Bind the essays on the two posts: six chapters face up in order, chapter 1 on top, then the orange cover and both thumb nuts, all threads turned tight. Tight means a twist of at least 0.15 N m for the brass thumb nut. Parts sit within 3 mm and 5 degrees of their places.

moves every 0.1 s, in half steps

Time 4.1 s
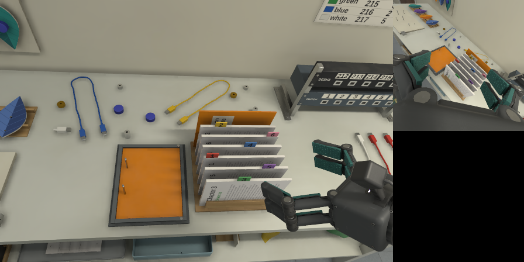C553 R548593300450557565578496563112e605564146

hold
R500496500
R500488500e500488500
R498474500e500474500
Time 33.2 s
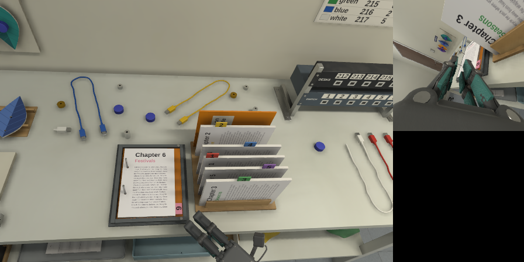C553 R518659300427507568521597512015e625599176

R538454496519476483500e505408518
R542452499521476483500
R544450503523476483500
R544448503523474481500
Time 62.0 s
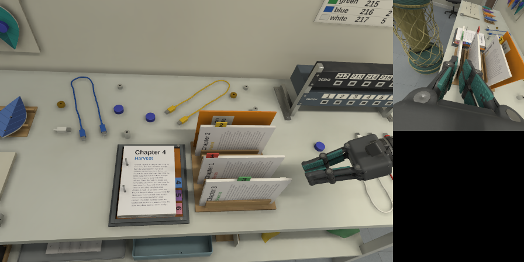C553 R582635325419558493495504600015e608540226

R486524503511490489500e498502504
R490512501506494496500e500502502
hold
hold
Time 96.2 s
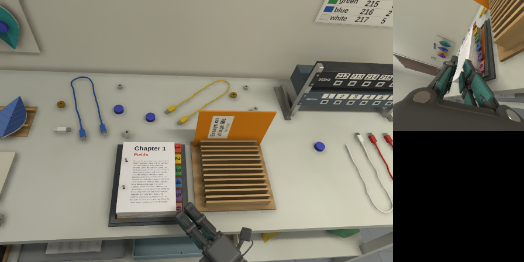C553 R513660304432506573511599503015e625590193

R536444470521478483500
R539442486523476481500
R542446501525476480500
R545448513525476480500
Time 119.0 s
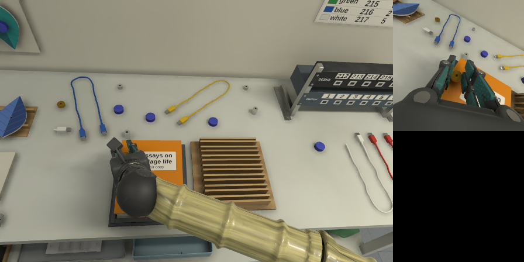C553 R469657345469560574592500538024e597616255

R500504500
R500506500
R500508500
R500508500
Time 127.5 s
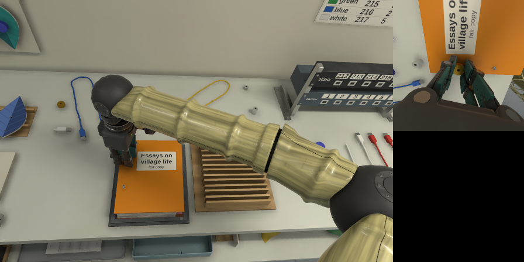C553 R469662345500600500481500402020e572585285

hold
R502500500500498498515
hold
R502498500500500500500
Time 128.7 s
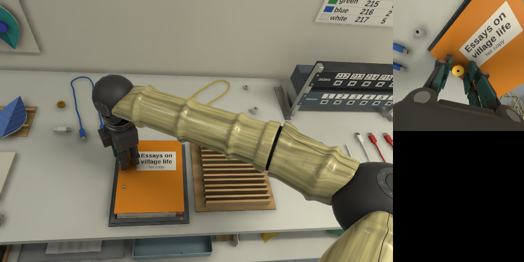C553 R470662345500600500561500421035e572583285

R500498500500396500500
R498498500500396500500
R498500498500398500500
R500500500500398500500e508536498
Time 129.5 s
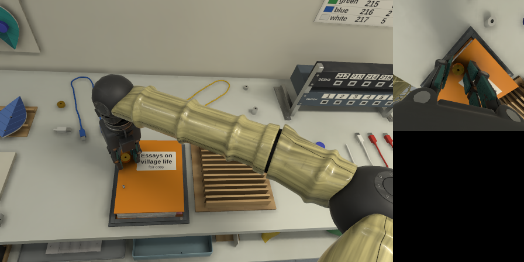C553 R469662345500600499581500559035e572585285

R500500500500396500500
R502500500500396500500e502500500
R500500500500396500500
R500500500500398500500
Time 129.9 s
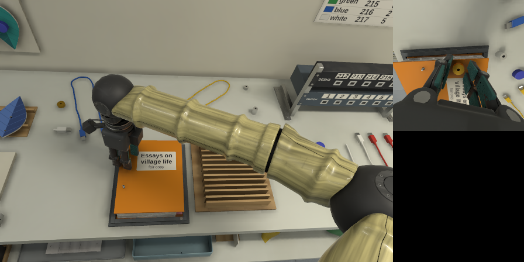C553 R470662345500600500517500599035e572584285

R500500500500398500500e500498500
R500498500500396500500
R500500500500396500500
R500500500502396500500e500500500
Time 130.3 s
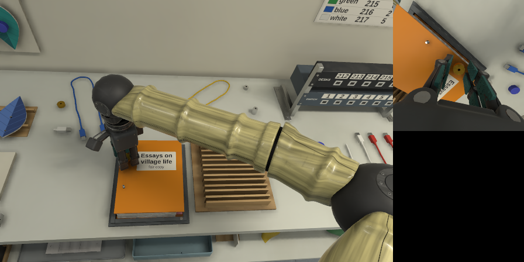C553 R470662345500600499452500587035e572583285

R498500500500396500500
R500500500500396500500
R500500500500398500500e500498500
R500498500500398500500
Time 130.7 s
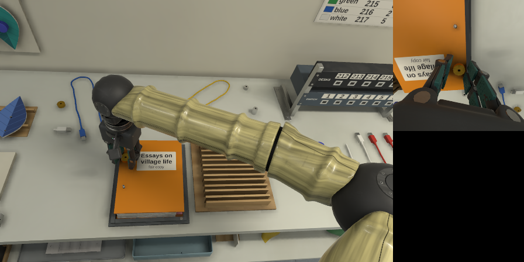C553 R470662345500600500404500529035e572583285

R500498500500396500500e500500500
R498500500500396500500
R498500500500398500500
R500498500500408500500e500500500
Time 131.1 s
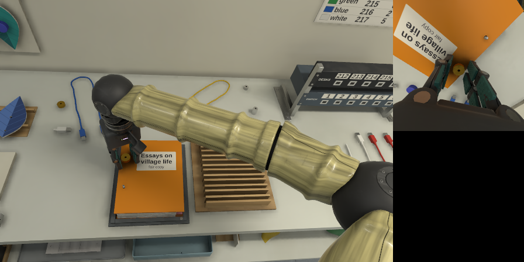C553 R469662345500600499411500454035e572582285

R500500500500424500500
R500502500500452500500
R500500500502480500500
hold
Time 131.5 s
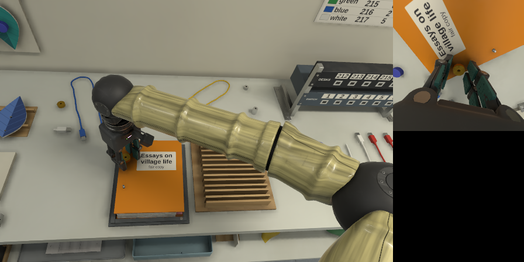C553 R470662345500600500435500424035e572582285

R500498500500500500465
hold
hold
hold
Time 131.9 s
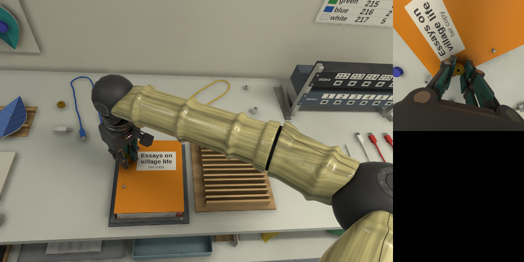C553 R469662345500600500435500424021e572582285

R502500500500502500500
R502500500500520500500
R500500500500546500500
R500500500500572500500e500504500
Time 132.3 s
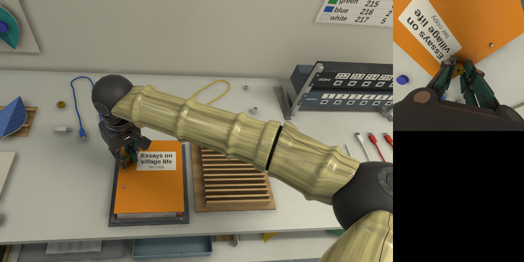C553 R469662345500600500419500441021e572582285

R502500500500592500500
R502500500500602500500
R502500500500604500500e500504500
R502500500500604500500
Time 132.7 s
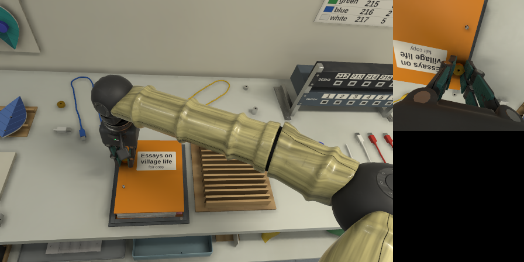C553 R469662345500600500401500512021e572583285

R502500500500604500500
R502500500500604500500e500504500
R502500500500604500500
R502500500500604500500
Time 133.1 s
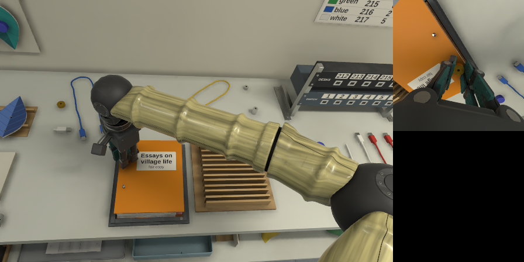C553 R469662345500600500437500578021e572583285

R502500500500602500500e500506500
R502500500500604500500
R502500500500604500500
R502500500500604500500
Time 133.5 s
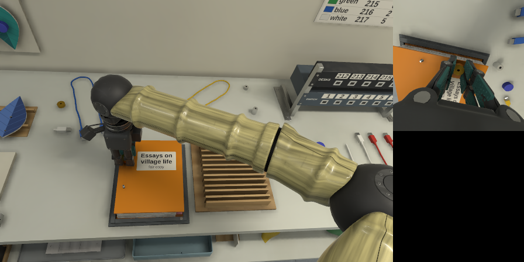C553 R469662345500600500500500600020e572584285

R502500500500604500500e504506498
R502500500500604500500
R502500500500602500500
R502500500500602500500e502504500
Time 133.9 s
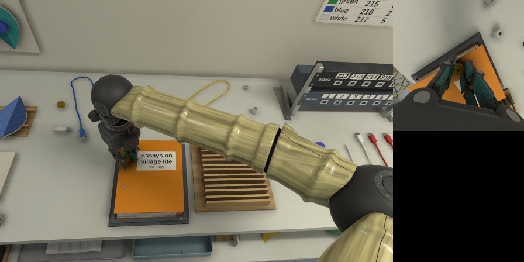C553 R469662345500600500569500572020e572585285

R502500500500604500500
R502500500500604500500e502504500
R502500500500604500500
R502500500500604500500
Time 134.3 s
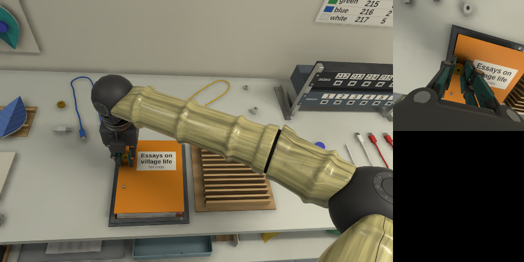C553 R469662345500600500600500503020e572585285

R502500500500604500500
R502500500500604500500
R502500500500604500500
R502500500500604500500
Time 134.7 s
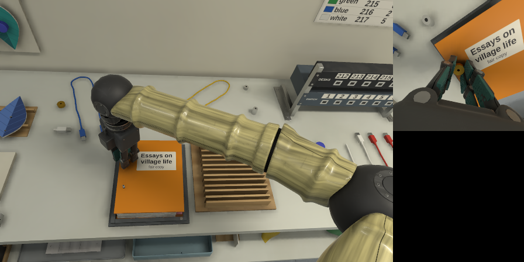C553 R469662345500600500567500425020e572585285

R502500500500604500500
R502500500500602500500
R502500500500596500500
R502500500500582500500
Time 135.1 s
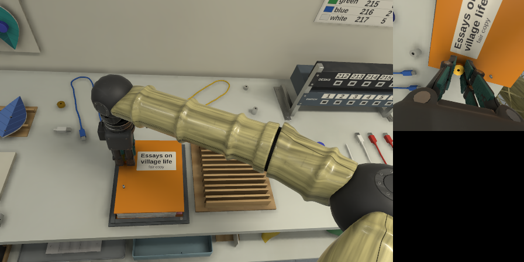C553 R469662345500600500500500400020e572584285

R502500500500558500514
R502500500500528500500
hold
hold
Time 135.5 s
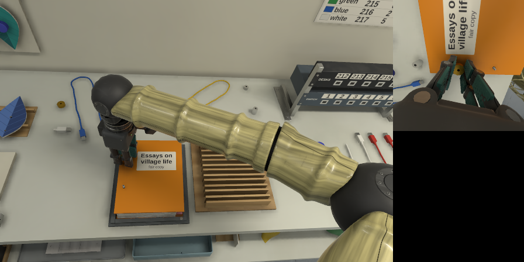C553 R469662345500600500481500402020e572583285

hold
hold
hold
hold
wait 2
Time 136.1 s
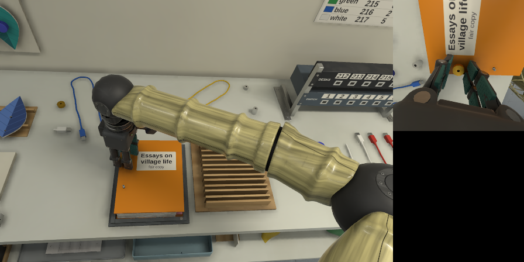C553 R470662345500600499481500402035e572583285

R500500500500474500500
R498500500500444500500
R498498500500420500500
R500498500500404500500e508538498
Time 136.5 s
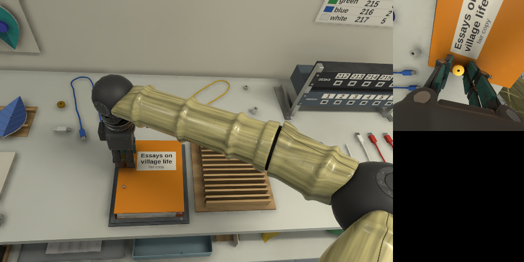C553 R469662345500600499518499402035e572582285

R500500500500398500500
R502504500500396500500
R500498500500396500500e500494500
R498500498500396500500
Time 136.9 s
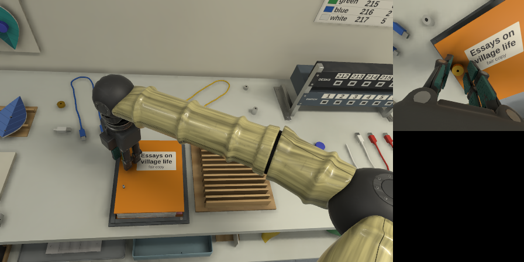C553 R470662345500600500575500434035e573586285

R500500500500398500500
R500500500500398500500
R498500500500396500500e502500500
R500500500500396500500
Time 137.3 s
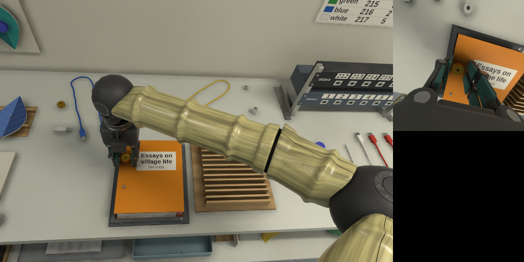C553 R470662345500600500600500505035e572585285

R502500500500396500500
R500498500500398500500e502498500
R498498500500398500500
R500500500500396500500
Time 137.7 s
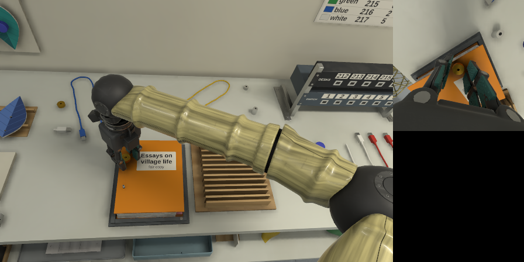C553 R469662345500600500561500579035e572585285

R500502500500396500500e502502500
R500500500500396500500
R500500500500396500500
R500500500500398500500
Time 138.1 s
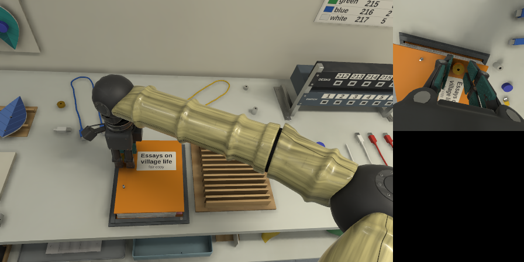C553 R470662345500600500488500599035e572584285

R500498500500396500500e500500500
R500498500500396500500
R500500500500398500500
R500500500500396500500e500498500
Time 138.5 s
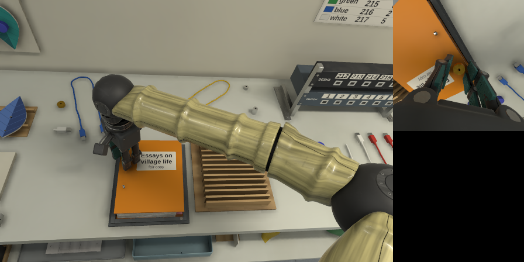C553 R470662345500600500422500563035e572583285

R498500500500396500500
R500500500500398500500
R500498500502398500500e500502500
R498498498500398500500
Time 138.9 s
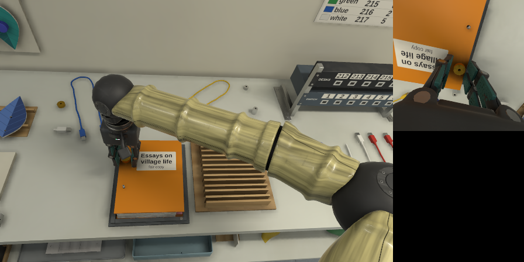C553 R470662345500600500400500491035e572583285

R500500498500396500500
R500502500500406500500
R500500502500424500500e500504500
R500498500500452500500
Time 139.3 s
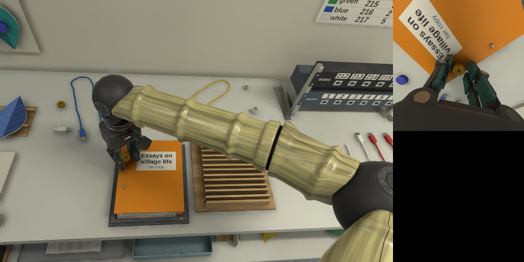C553 R470662345500600500424500435035e572583285

hold
hold
R498502500500500500466
hold
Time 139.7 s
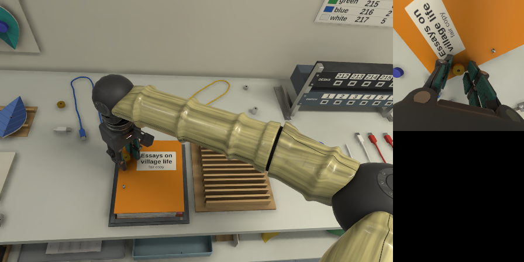C553 R470662345500600500435500424034e572583285

hold
hold
hold
R502498500500520500500
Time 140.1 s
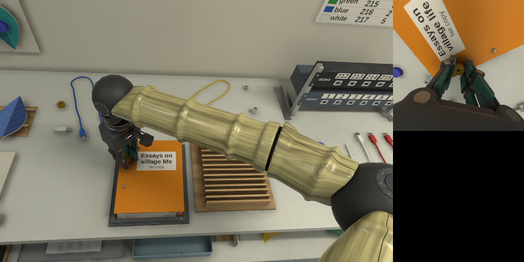C553 R469662345500600499435499424021e572583285

R502498500500546500500
R502498500500572498500
R502498500500592498500e500500500
R502498500500602500500
